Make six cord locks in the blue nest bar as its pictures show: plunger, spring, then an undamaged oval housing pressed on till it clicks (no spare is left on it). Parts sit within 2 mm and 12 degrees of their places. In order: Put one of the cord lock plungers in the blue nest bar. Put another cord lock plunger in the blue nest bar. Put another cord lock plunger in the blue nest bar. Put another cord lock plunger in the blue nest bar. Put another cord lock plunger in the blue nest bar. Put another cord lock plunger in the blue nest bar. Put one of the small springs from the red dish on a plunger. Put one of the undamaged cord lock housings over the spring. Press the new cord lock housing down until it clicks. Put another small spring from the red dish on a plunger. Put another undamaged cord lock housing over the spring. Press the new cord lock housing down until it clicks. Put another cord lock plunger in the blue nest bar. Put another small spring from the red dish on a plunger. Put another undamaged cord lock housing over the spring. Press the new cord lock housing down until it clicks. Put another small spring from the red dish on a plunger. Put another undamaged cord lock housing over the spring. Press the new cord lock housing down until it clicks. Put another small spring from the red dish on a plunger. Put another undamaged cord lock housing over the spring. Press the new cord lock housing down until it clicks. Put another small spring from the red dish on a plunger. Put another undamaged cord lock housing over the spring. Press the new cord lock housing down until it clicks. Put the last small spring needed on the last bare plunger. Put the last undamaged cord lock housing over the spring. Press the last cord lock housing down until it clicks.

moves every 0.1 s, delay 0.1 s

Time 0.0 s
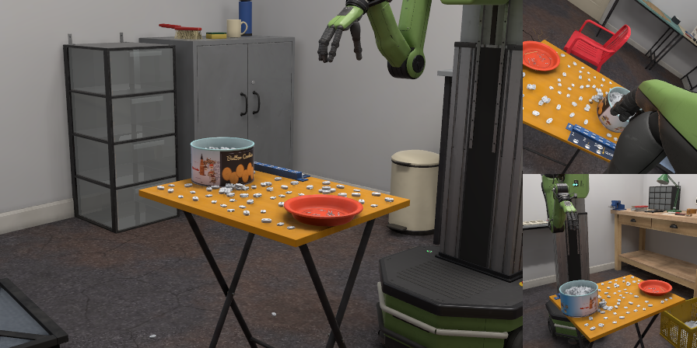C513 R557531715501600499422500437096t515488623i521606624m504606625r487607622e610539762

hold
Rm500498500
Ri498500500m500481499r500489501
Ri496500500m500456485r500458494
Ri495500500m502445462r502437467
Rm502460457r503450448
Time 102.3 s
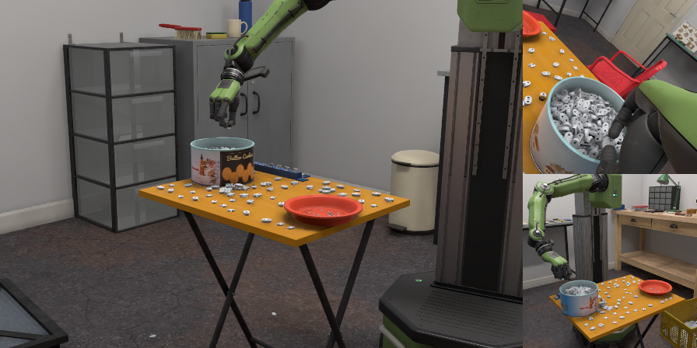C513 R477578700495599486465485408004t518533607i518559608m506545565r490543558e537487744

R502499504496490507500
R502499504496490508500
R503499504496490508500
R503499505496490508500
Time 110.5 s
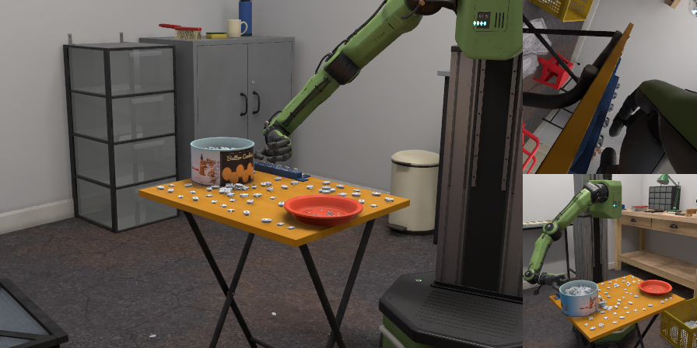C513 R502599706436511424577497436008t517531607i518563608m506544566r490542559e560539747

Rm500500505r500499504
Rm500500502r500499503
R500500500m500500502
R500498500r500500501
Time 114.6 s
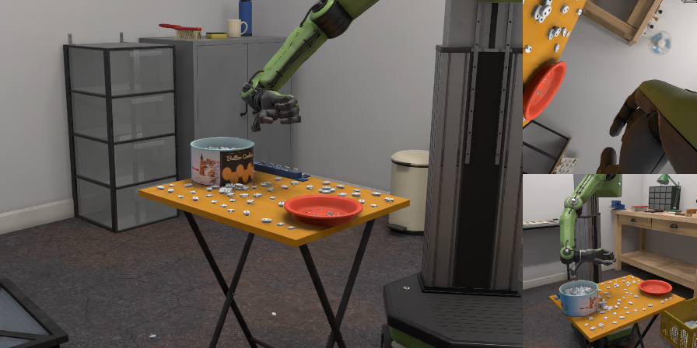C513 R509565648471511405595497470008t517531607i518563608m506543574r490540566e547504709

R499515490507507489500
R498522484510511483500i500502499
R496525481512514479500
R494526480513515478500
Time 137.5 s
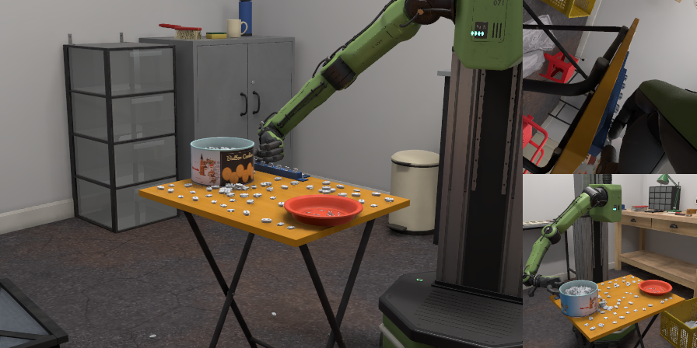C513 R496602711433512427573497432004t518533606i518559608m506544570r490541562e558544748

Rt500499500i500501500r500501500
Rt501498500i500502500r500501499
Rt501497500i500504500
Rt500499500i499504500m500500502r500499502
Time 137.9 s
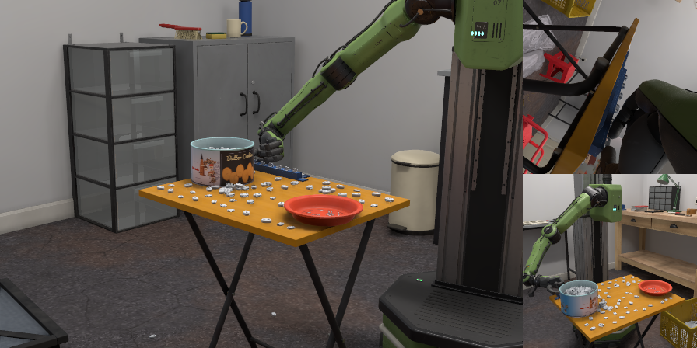C513 R496602711433512427573497432006t518531607i518560608m506544570r490542562e558544748

Rr500499503
R501499500500499500500m500500502
R501496501499498500500m500500502
R501493501499496500500r500500501
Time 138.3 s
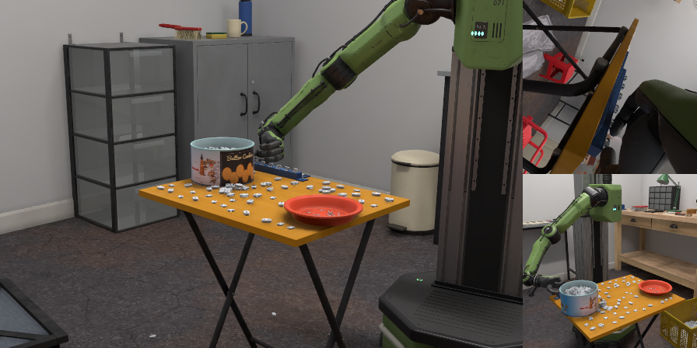C513 R497602711433512426574497433008t518531607i518564608m506544572r490540565e558544748

R501490501499495500500
R501492501r500500501
R500495501500499500500i500499499
R501499500m500500501
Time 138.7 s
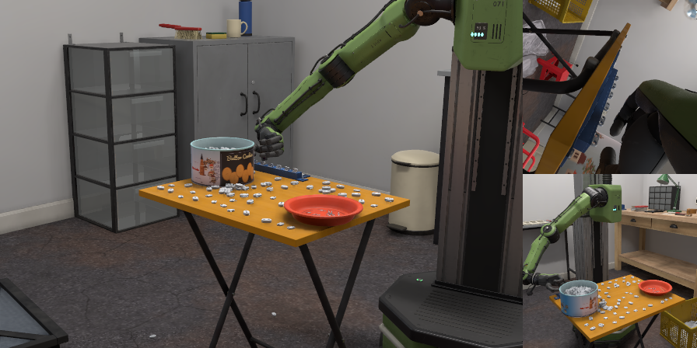C513 R497598711437511423577496437008t518531607i518564608m506544574r490540566e557542749

hold
hold
R500498500
R500493500e499493500
R500485500e500486500
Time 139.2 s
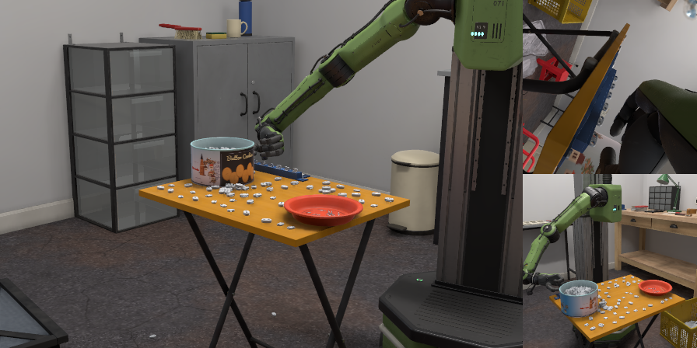C513 R497598711437511423577496437008t518531607i518563608m507544574r490540566e557542749

R501478499e500479500
R501474499e499476500
R501470500e498474500
R501473500e499476500
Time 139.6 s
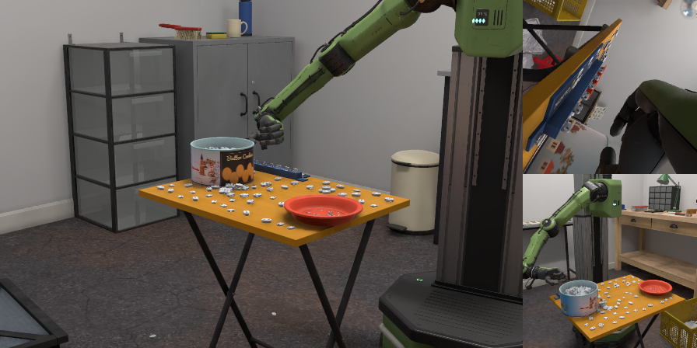C513 R497588711438511422578496437008t518531607i518563608m507544574r490540566e557534749

R501475500e499477500
R501475499e500477500
R501475499e499477500
R502476499e500477500
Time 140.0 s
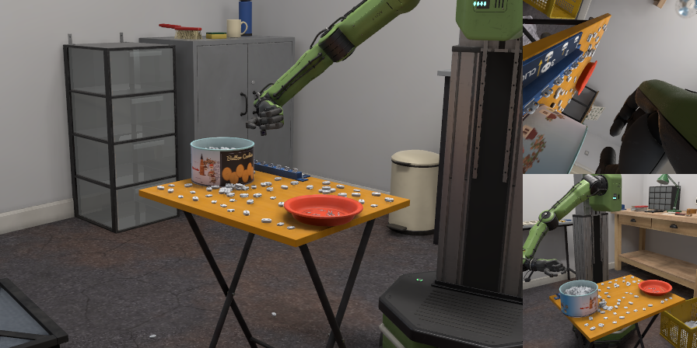C513 R497578711438511422578496438008t518531607i518563608m507544574r490540566e556523749

R502475500e500477500
R501476500e500477500
R501478499e501478500
R501484499e502481501
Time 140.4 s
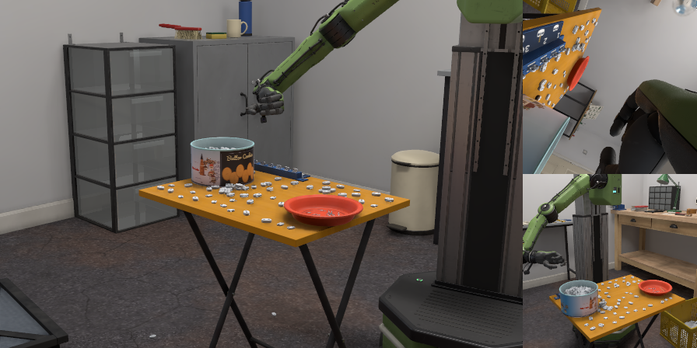C513 R497568711438511422578496437008t518531607i518563608m507544574r490540566e557513749

R501491500e502489501
R501497500
hold
hold
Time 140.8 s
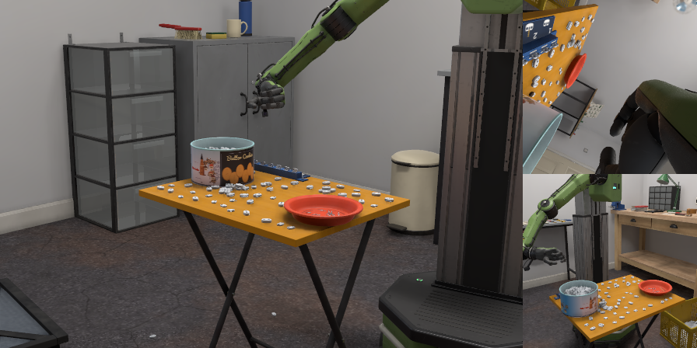C513 R497565711437511423577496437008t518531607i518563608m507544574r490540566e557508749

hold
hold
B500500503
B500500514
B500500531
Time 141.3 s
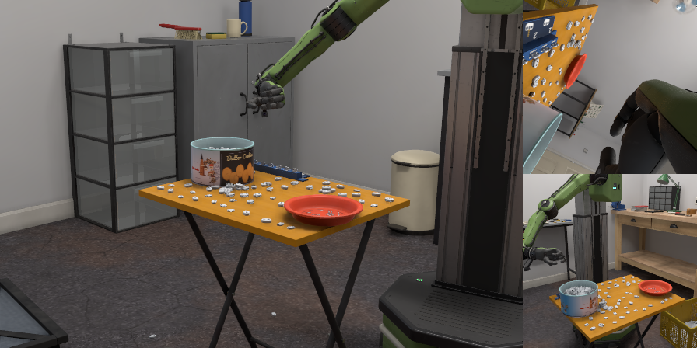C513 R497565710438511422578496437008t518531607i518563608m507544574r490540566e557508749

R500499498 B500500547
R500499497 B500500559
B500500567
B500500571
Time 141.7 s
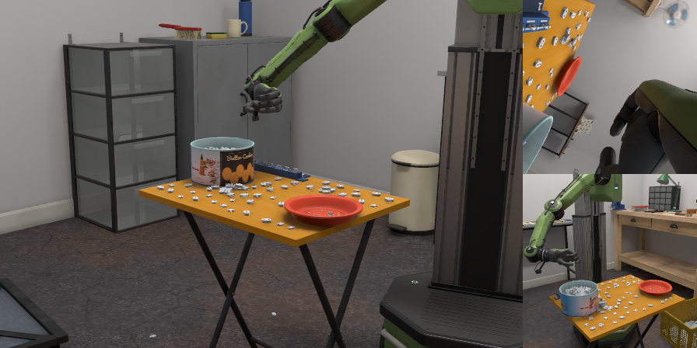C513 R496565687450511414586496449008t518531607i518563608m507544574r490540566e551508737

R501500499 B500500570
R501500499500500500500 B500500565
B500500556
R500499501 B500500543
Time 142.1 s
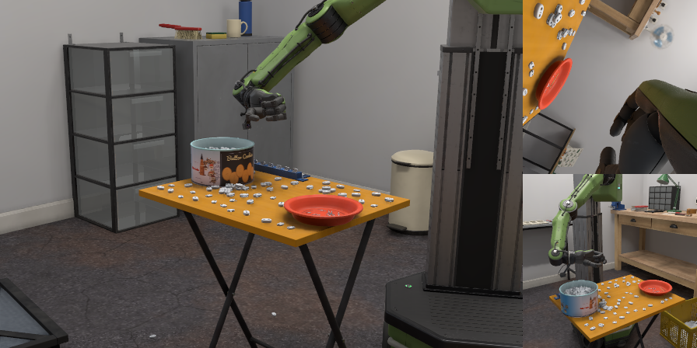C513 R501565655468511406595496468008t518531607i518563608m507544574r490540566e544508715

B500500528
R499500502
R499500502
R500500502
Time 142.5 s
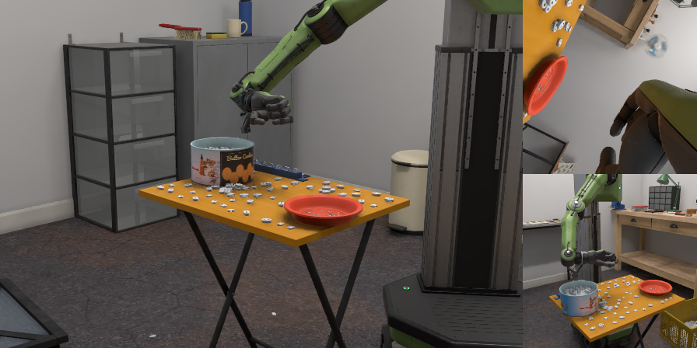C513 R504565645475511404597496474008t518531607i518563608m507544574r490540566e543508705

hold
hold
hold
R496502487505502495500t500501500i500499500
R493504472510505489500t500504498i501496498m500500498r500500499
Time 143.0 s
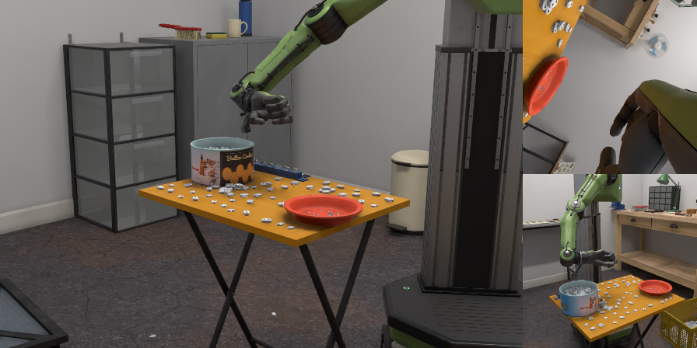C513 R504565646474511404596496474008t518531607i518563608m507544574r490540566e543508705

R491506457514509484500t500501499i500499499m499500500r500499500
R492508450516513480500t500504498i500496498m500500499r500500499
R495510449516516479500t500500501i500500501m500500501r500500501
R499512452515519479500t500503499i500497499m500500499r500501499
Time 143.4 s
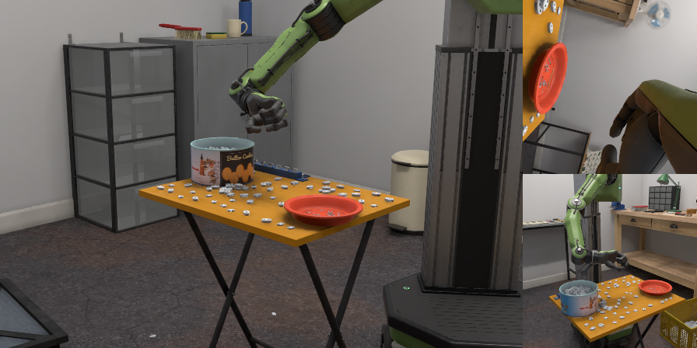C513 R500568630468534412590481460004t518533605i518561606m506544574r490540565e541506703

R502512455513521479500t500498501i500502501m500500501r500500501
R505510459511522479500t500499501i500501501
R507508463510523480500
R509506467509524481500
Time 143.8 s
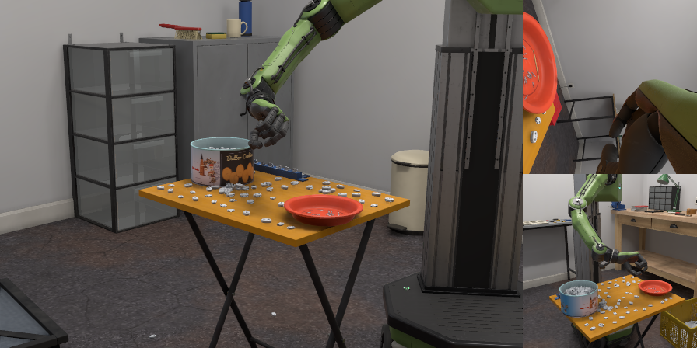C513 R500574612460561431566467432004t518534606i518561607m506543574r490540566e540506701

R511504471508525482500
R512501474507526483500
R514499478506527484500
R515497482504527485500
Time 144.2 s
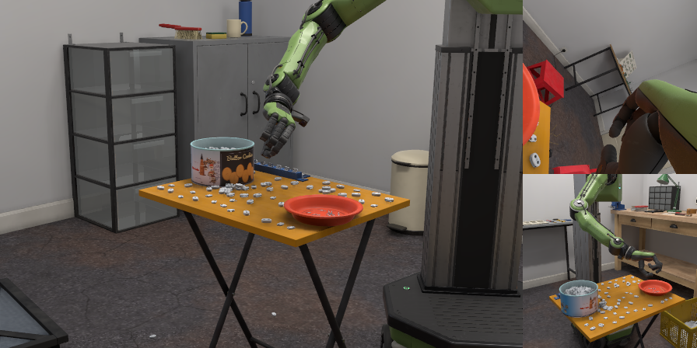C513 R504576600458579455526463411004t518534606i518561608m506544574r490540566e541508699

R515495486503527485500
R516493489502528486500
R517491492502529486500
R518491494501529487500
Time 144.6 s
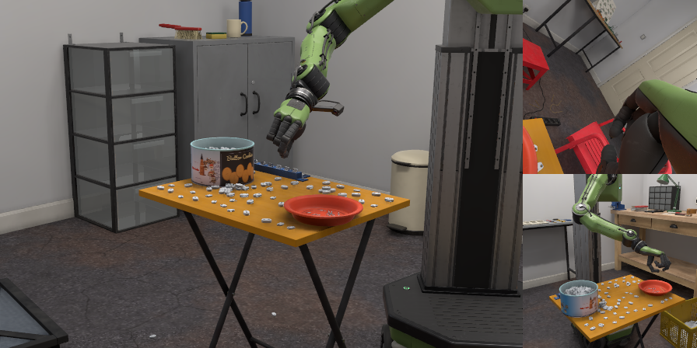C513 R511575594463589474481466408004t518534606i518561608m506544574r490540566e544513697

R518490497501529487500
R518489498501529487500
R518487500501529487500
R519487501501529488500
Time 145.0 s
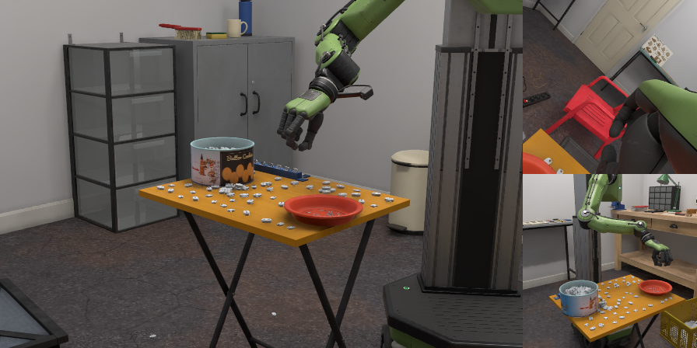C513 R519571593475596489438475425004t518534606i518561608m506544574r490540566e550520691

R520486502501529488500
R520486502502528488500
R516488502502522490500
R512492502501515493500
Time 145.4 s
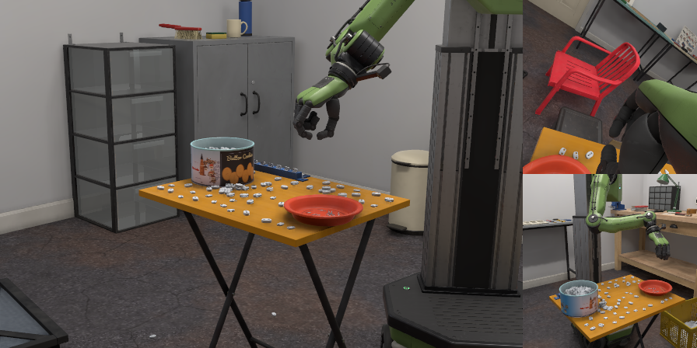C513 R528565593490599497410490458004t518534606i518561608m506544574r490540566e556527680

R506496501501508496500
R501498501501503499500
hold
R500500500
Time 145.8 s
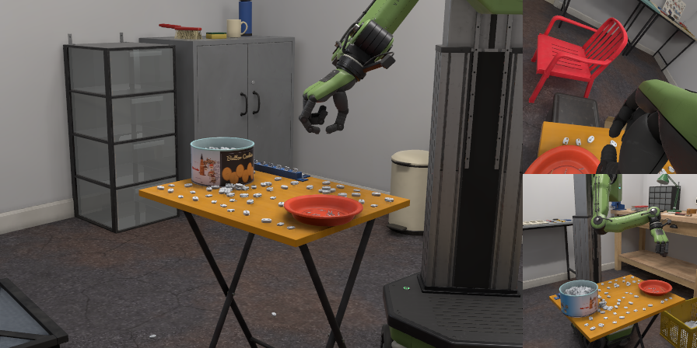C513 R532562594496600499404496472004t518534606i518561608m506544574r490540566e558528676

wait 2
R500501500
R500506500e500506500
R500513500e500514500
R500519500e500520500
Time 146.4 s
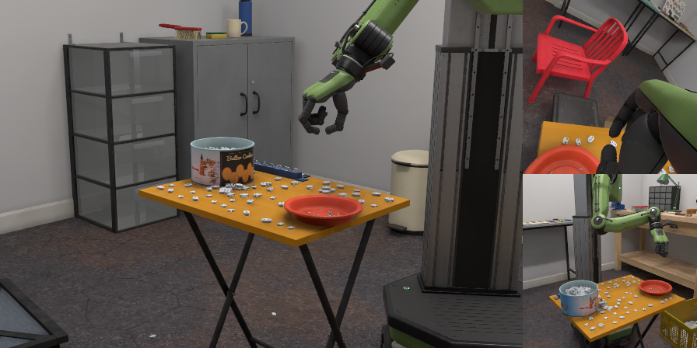C513 R532563594496600499404496471004t518534606i518561608m506544574r490540566e558529676

R500524500e501522500
R501529500e502524501
R501528500e502524501
R501525499e501523500
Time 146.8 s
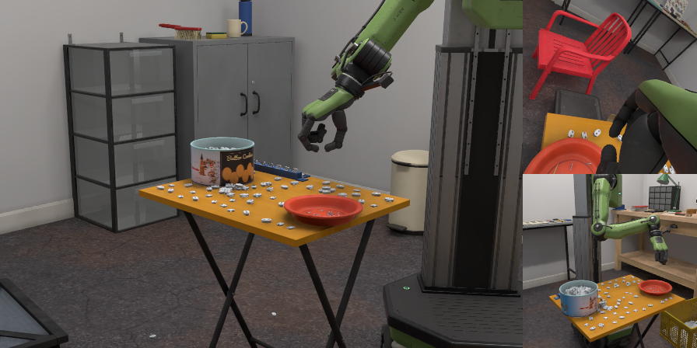C513 R532574594497600499404496471004t518534606i518561608m506544574r490540566e558538676

R500522499e500522500
R501522499e500522500
R501523500e500523500
R501523500e500523500
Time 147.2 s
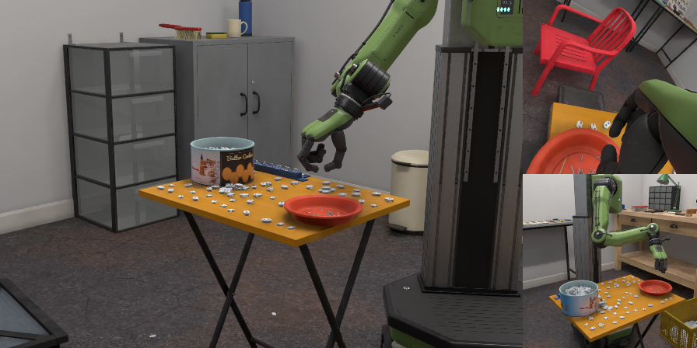C513 R532584594497600499404497471004t518534606i518561608m506544574r490540566e558548676

R500523500e500522500
R500523500e500522500
R500522500e500522500
R501518500e499522499
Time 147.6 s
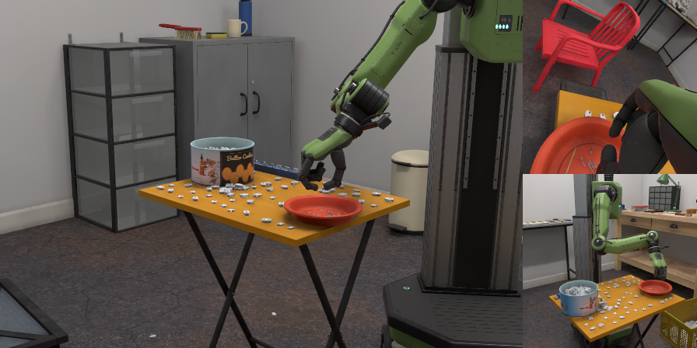C513 R532594594497600499404497471004t518534606i518561608m506544574r490540566e558558676

R501511499e499516498
R500504499
hold
hold
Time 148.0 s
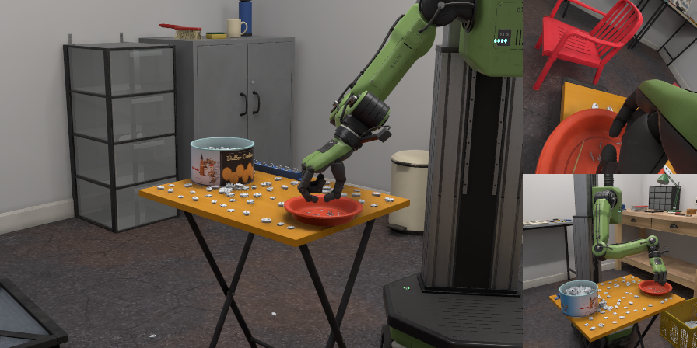C513 R532599594496600499404496471004t518534606i518561608m506544574r490540566e558565675

hold
hold
R502499500
R503497500
hold
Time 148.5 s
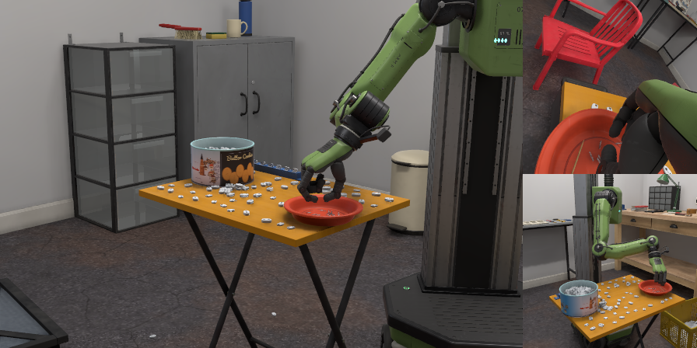C513 R532599594496600499404496471004t518534606i518561608m506544574r490540566e558565675

hold
hold
R500503500
R501509500e500509500
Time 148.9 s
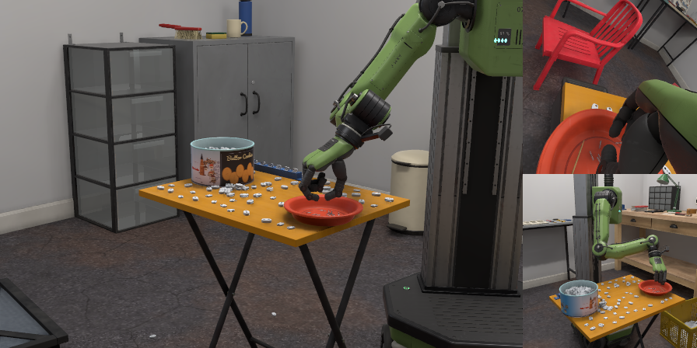C513 R532599594496600499404496471004t518534606i518561608m506544574r490540566e558565675

R501517501e500518500
R500523500e500523500
R500523499e500523500
R501518500e500519499
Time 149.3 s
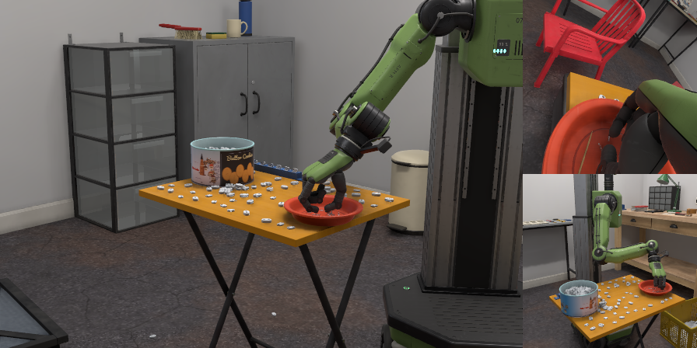C513 R532606594496600499404496471004t518534606i518561608m506544574r490540566e558571676

R501510500e500511500
hold
hold
Rt500500501
Rt500504501i500495501
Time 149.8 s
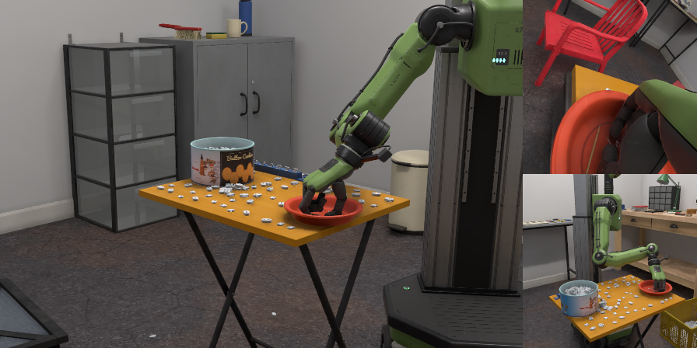C513 R533610594496600499404496471004t517534606i518561607m506544574r490540566e558577675

hold
Ri500495500
Ri501495500
Rt500501500i501495500
